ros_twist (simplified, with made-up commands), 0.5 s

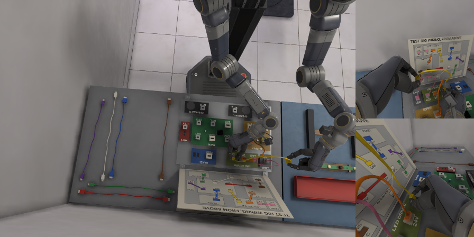R 602 -44 57, 68 -8 -73, -4 -100 7, 2, tips 16 35 124, 16 59 126, 6 45 63, -10 43 56, -22 42 51. L 629 134 245, 2 -61 -79, -100 -4 0, 3, tips 15 -33 124, 16 -58 126, 7 -45 63, -10 -43 56, -22 -42 51. Base. Camera 711 -308 1206, -24 0 -97, -3 100 1

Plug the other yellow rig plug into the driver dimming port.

right_twist: {linear: {x: 0.001, y: -0.002, z: -0.006}, angular: {x: 0.00, y: 0.00, z: 0.00}}
right_gripper: {position: 0.000}
right_thumb: {thumb_x: 0.000, thumb_y: 0.008, thumb_z: -0.003}
right_index: {index_x: 0.000, index_y: -0.007, index_z: -0.004}
right_middle: {middle_x: 0.000, middle_y: 0.000, middle_z: 0.000}
right_ring: {ring_x: 0.000, ring_y: 0.000, ring_z: 0.000}
right_little: {little_x: 0.000, little_y: 0.000, little_z: 0.000}
left_twist: {linear: {x: 0.000, y: 0.000, z: 0.000}, angular: {x: 0.00, y: 0.00, z: 0.00}}
left_gripper: {position: 0.000}
left_thumb: {thumb_x: 0.000, thumb_y: 0.000, thumb_z: 0.000}
left_index: {index_x: 0.000, index_y: 0.000, index_z: 0.000}
left_middle: {middle_x: 0.000, middle_y: 0.000, middle_z: 0.000}
left_ring: {ring_x: 0.000, ring_y: 0.000, ring_z: 0.000}
left_little: {little_x: 0.000, little_y: 0.000, little_z: 0.000}
cmd_vel: {linear: {x: 0.000, y: 0.000}, angular: {z: 0.000}}
